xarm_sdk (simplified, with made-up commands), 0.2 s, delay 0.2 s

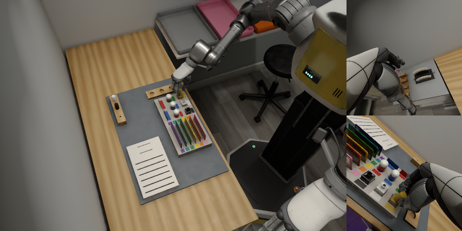R 361 -497 94, 4 1 -100, 99 -10 4, 11, tips 16 36 134, 25 65 135, 7 63 134, -11 47 60. L 646 222 558, 0 0 -100, -100 0 0, 104, tips 9 10 133, 25 -112 135, 7 -113 135, -11 -113 131. Base. Camera 920 199 1156, -34 -46 -82, -81 59 0
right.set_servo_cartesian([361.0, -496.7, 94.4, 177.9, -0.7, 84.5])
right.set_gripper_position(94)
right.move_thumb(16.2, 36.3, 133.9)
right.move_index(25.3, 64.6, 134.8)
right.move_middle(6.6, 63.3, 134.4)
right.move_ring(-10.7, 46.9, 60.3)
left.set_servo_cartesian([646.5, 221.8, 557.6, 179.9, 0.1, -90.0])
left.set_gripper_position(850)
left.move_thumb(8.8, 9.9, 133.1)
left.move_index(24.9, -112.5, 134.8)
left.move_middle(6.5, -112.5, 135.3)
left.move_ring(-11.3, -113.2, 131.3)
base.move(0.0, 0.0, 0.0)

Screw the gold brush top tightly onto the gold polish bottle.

right.set_servo_cartesian([361.8, -494.2, 93.7, 178.0, -0.2, 33.1])
right.set_gripper_position(0)
right.move_thumb(13.2, 50.9, 129.5)
right.move_index(23.9, 55.7, 131.9)
right.move_middle(7.1, 57.0, 132.5)
right.move_ring(-10.7, 46.2, 60.6)
left.set_servo_cartesian([647.6, 223.2, 556.7, 179.9, 0.0, -90.0])
